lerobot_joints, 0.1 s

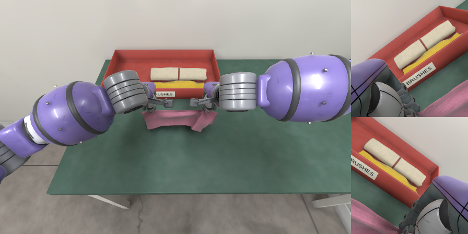R joints 103 45 -103 125 33 -76 92, 472 -106 145, 6 0 -100, 100 0 6, 0, tips 14 40 124, 22 50 125, 3 47 125, -12 47 121. L joints 68 37 -63 124 22 -92 68, 471 80 145, 6 0 -100, -100 0 -6, 0, tips 15 -40 124, 22 -50 126, 5 -49 126, -13 -47 122. Torso joints 470. Base. Head 0 54. Camera 140 0 549, 59 0 -81, 0 -100 0
{"right_j1.pos": 103.2, "right_j2.pos": 45.3, "right_j3.pos": -102.7, "right_j4.pos": 124.8, "right_j5.pos": 33.4, "right_j6.pos": -75.6, "right_j7.pos": 91.7, "right_grip.pos": 0, "right_thumb_x.pos": 14.3, "right_thumb_y.pos": 39.7, "right_thumb_z.pos": 123.9, "right_index_x.pos": 21.7, "right_index_y.pos": 49.8, "right_index_z.pos": 125.5, "right_middle_x.pos": 2.8, "right_middle_y.pos": 47.3, "right_middle_z.pos": 125.4, "right_ring_x.pos": -12.3, "right_ring_y.pos": 47.3, "right_ring_z.pos": 121.4, "left_j1.pos": 68.2, "left_j2.pos": 36.9, "left_j3.pos": -62.9, "left_j4.pos": 123.5, "left_j5.pos": 22.2, "left_j6.pos": -92.1, "left_j7.pos": 67.8, "left_grip.pos": 0, "left_thumb_x.pos": 14.8, "left_thumb_y.pos": -40.1, "left_thumb_z.pos": 124.4, "left_index_x.pos": 22.0, "left_index_y.pos": -50.0, "left_index_z.pos": 125.6, "left_middle_x.pos": 4.8, "left_middle_y.pos": -48.7, "left_middle_z.pos": 125.6, "left_ring_x.pos": -12.8, "left_ring_y.pos": -46.8, "left_ring_z.pos": 121.8, "t1.pos": 470.4, "forward.pos": 0.0, "left.pos": 0.0, "turn_left.pos": 0.0, "pan.pos": 0.0, "tilt.pos": 54.1}

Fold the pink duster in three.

{"right_j1.pos": 101.4, "right_j2.pos": 46.0, "right_j3.pos": -103.2, "right_j4.pos": 127.8, "right_j5.pos": 31.7, "right_j6.pos": -77.5, "right_j7.pos": 93.4, "right_grip.pos": 0, "right_thumb_x.pos": 20.7, "right_thumb_y.pos": 76.6, "right_thumb_z.pos": 102.8, "right_index_x.pos": 18.2, "right_index_y.pos": 27.0, "right_index_z.pos": 113.6, "right_middle_x.pos": 5.4, "right_middle_y.pos": 35.1, "right_middle_z.pos": 117.9, "right_ring_x.pos": -12.3, "right_ring_y.pos": 47.3, "right_ring_z.pos": 121.4, "left_j1.pos": 66.1, "left_j2.pos": 37.7, "left_j3.pos": -63.6, "left_j4.pos": 126.2, "left_j5.pos": 21.1, "left_j6.pos": -93.3, "left_j7.pos": 69.2, "left_grip.pos": 0, "left_thumb_x.pos": 20.5, "left_thumb_y.pos": -78.5, "left_thumb_z.pos": 102.8, "left_index_x.pos": 17.8, "left_index_y.pos": -25.6, "left_index_z.pos": 112.6, "left_middle_x.pos": 4.8, "left_middle_y.pos": -36.7, "left_middle_z.pos": 118.4, "left_ring_x.pos": -12.8, "left_ring_y.pos": -46.7, "left_ring_z.pos": 121.8, "t1.pos": 470.3, "forward.pos": 0.1, "left.pos": 0.0, "turn_left.pos": 0.0, "pan.pos": -0.1, "tilt.pos": 54.1}
